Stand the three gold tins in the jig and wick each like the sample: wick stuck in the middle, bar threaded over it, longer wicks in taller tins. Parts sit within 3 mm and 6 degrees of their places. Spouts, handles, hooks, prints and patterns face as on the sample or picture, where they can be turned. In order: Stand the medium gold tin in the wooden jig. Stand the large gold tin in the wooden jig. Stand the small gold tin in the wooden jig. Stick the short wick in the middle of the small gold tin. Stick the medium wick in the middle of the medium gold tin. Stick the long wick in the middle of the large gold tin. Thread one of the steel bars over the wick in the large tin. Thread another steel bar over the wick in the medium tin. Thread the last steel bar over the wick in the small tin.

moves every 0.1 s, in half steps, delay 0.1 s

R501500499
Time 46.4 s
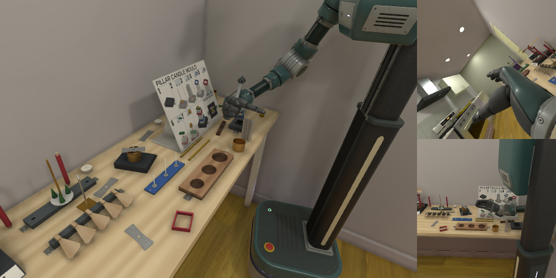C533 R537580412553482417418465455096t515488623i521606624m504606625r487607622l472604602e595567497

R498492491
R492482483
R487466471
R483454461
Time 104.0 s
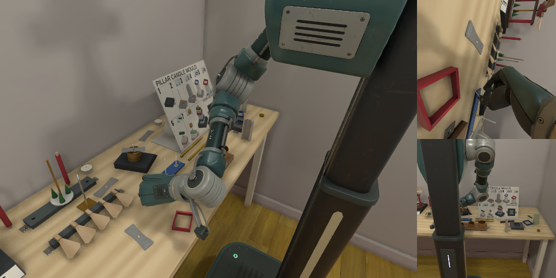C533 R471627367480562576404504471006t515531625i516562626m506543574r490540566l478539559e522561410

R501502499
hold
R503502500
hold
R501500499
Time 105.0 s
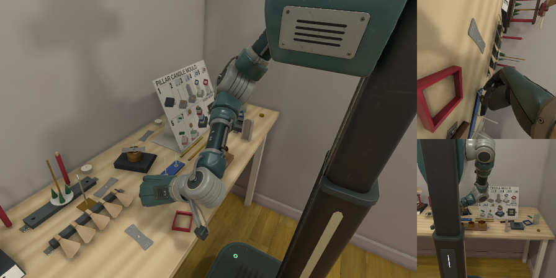C533 R471630368480562576404504471006t515531625i516562626m506543574r490540566l478539559e525563410

R500516503e516510496
R500512500e516508494
R500510500e514508495
hold
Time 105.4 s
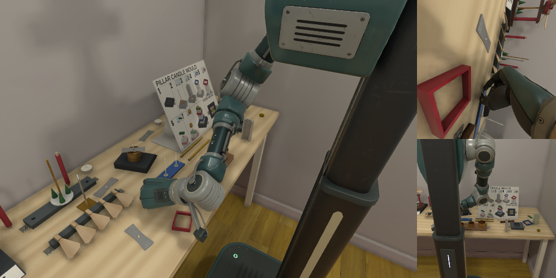C533 R470632369480562576404504471006t515531625i516562626m506543574r490540566l478539559e527564410

hold
hold
R503504500
hold
Ri500501500
R503504500
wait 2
Rt500506500i500495500
R501502499
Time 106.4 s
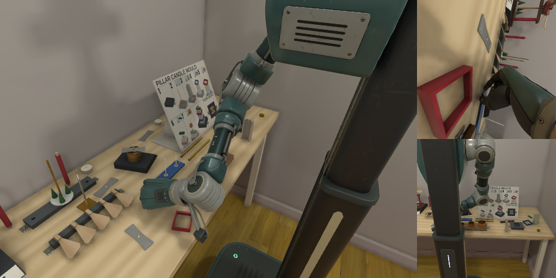C533 R470632369479561576404503471006t515531625i515562625m506543575r490540566l478539559e528565409

Rt500506500i501494500
Rt500506500i501492500
Rt500505500
Ri501493499
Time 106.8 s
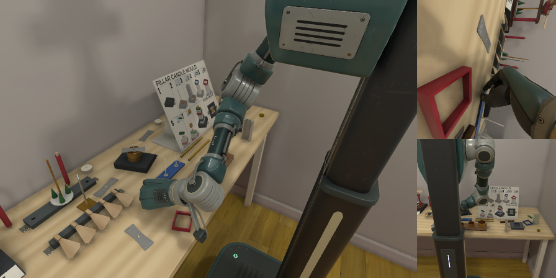C533 R470632368479561576404503471000t515539625i516558627m506543575r490540566l478539559e528565409

Rt501505498i502490497m500500498r500500499l501500499
Rt501505498m500500497r500501498l501501498
Rm500500497r500500497
Rt500504499m500500497r500500497l500501498
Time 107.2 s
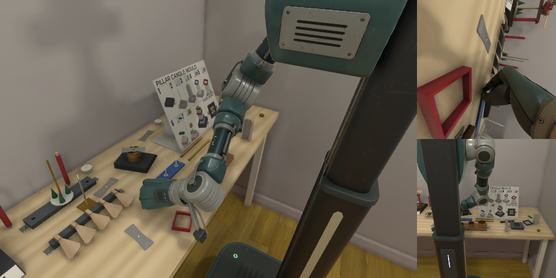C533 R470632368479561576404503471000t515542624i516555626m506543573r490540565l479539558e528565409

Rr500500498
R503500500m500500498l500500499
R501494499
R503490497
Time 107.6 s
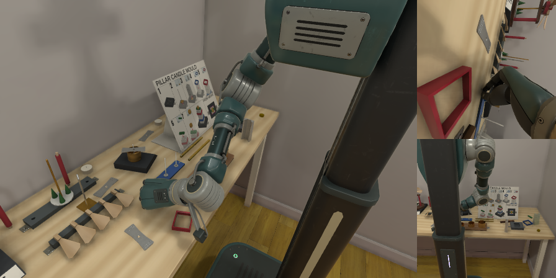C533 R470632368479562576404504471000t515542624i516554626m506543570r490540562l479540556e528565409

R502486496
R500482494
R502480496
hold
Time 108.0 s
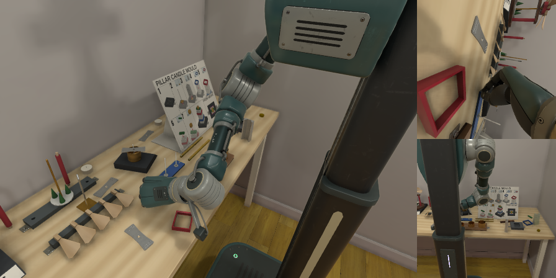C533 R470629368479562576404504471000t515541624i517553626m506543569r490540562l479540556e528564411

R501496499
Rt501505499i500496499r500501499
hold
hold
